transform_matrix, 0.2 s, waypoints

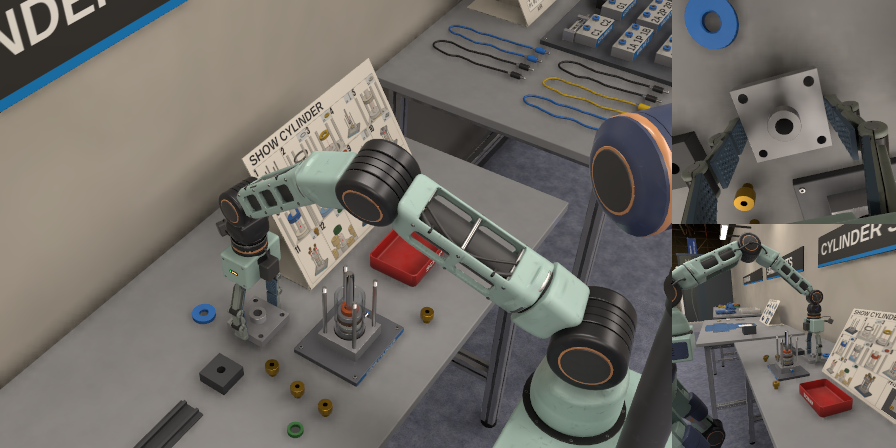R 625 -13 33, 0 -1 -100, -5 -100 1, 83. Camera -104 858 1289, 40 -62 -67, -85 -53 -1
matrix: 0.999 -0.052 -0.004 0.625 -0.053 -0.999 -0.008 -0.013 -0.003 0.008 -1.000 0.033; gripper: 0.083

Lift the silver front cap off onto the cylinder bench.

matrix: 0.999 -0.053 -0.004 0.625 -0.053 -0.999 -0.008 -0.013 -0.003 0.008 -1.000 0.032; gripper: 0.100
